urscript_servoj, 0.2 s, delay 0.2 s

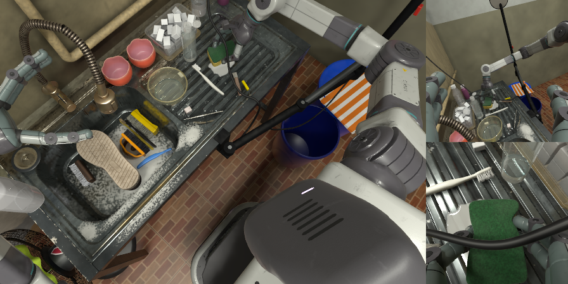R joints 35 68 -22 82 -81 68 -160, 619 -432 741, 29 45 -84, 89 -45 6, 44, tips 0 -32 146, 12 28 147, -12 29 147. L joints 66 18 -12 98 118 -90 34, 598 41 1110, -29 -96 -7, -91 29 -31, 126, tips 0 75 145, 12 -74 147, -12 -74 147. Torso joints 131. Camera 265 43 1550, 19 -25 -95, -75 -67 3
servoj([0.6064, 1.1943, -0.3920, 1.4363, -1.4169, 1.1812, -2.7992]) # right
rq_move(167) # right
set_thumb([0.000, -0.032, 0.146]) # right
set_index([0.012, 0.028, 0.147]) # right
set_middle([-0.012, 0.029, 0.147]) # right
servoj([1.1606, 0.3137, -0.2034, 1.7128, 2.0529, -1.5658, 0.5984]) # left
rq_move(0) # left
set_thumb([0.000, 0.075, 0.145]) # left
set_index([0.012, -0.074, 0.147]) # left
set_middle([-0.012, -0.074, 0.147]) # left
set_torso([0.131])

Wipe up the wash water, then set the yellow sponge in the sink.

servoj([0.6094, 1.1851, -0.4037, 1.4664, -1.4064, 1.2244, -2.8742]) # right
rq_move(198) # right
set_thumb([0.000, -0.027, 0.145]) # right
set_index([0.012, 0.024, 0.146]) # right
set_middle([-0.012, 0.025, 0.146]) # right
servoj([1.1604, 0.3137, -0.2034, 1.7153, 2.0529, -1.5648, 0.5998]) # left
